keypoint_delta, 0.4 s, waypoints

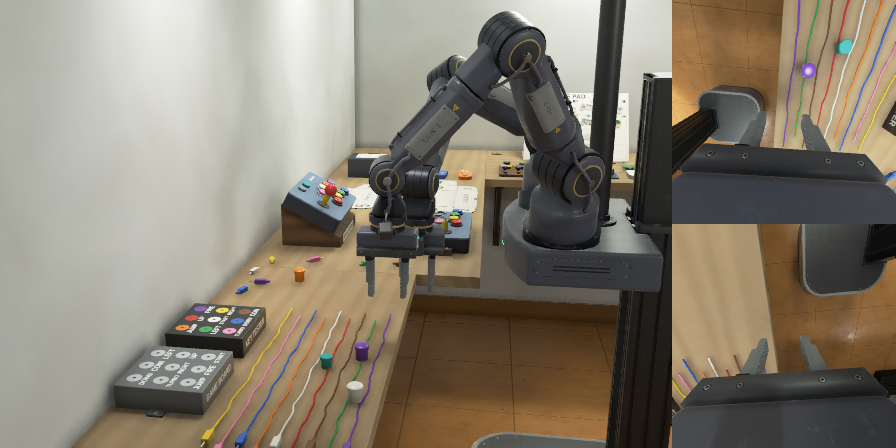R 164 577 1530, 0 100 0, 98 0 -19, 46. L 89 523 1355, 0 100 1, -98 0 19, 50. Base. Camera 640, 0 28 96, 100 2 0

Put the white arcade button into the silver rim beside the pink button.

R500500500 L500500500 B517619501
